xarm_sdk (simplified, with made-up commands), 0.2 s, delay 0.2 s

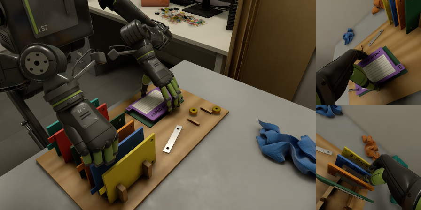R 576 -203 907, 0 0 -100, 100 1 0, 0, tips 15 38 124, 16 54 125, 7 44 69, -10 40 62, -21 40 55. L 466 85 827, 3 -2 -100, -100 3 -3, 96, tips 18 12 123, 22 -104 123, 3 -103 124, -13 -112 119, -28 -110 99. Base. Camera 870 -370 1314, -51 58 -64, 75 66 -1
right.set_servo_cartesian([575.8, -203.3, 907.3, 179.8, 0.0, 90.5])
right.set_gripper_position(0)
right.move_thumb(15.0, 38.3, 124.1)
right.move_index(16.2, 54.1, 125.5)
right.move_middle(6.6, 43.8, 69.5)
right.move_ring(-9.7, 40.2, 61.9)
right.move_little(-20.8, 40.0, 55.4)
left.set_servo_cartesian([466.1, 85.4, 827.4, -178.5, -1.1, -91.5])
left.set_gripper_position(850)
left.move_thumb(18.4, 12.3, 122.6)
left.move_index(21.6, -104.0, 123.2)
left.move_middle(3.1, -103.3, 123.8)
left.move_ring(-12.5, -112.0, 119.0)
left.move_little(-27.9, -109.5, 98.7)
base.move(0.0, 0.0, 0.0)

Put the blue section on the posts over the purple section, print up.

right.set_servo_cartesian([575.9, -202.9, 924.0, 179.8, 0.0, 90.5])
right.move_thumb(16.0, 51.0, 119.4)
right.move_index(18.2, 41.6, 120.7)
right.move_middle(6.7, 43.8, 65.1)
right.move_ring(-9.7, 40.6, 57.6)
right.move_little(-20.7, 40.1, 52.9)
left.set_servo_cartesian([466.1, 85.4, 827.8, -178.5, -1.1, -91.5])
left.set_gripper_position(774)
left.move_thumb(18.4, 11.3, 123.1)
left.move_index(21.6, -104.1, 123.1)
left.move_middle(3.1, -102.9, 123.8)
left.move_little(-27.8, -109.6, 98.8)
base.move(-0.1, -0.2, 0.0)
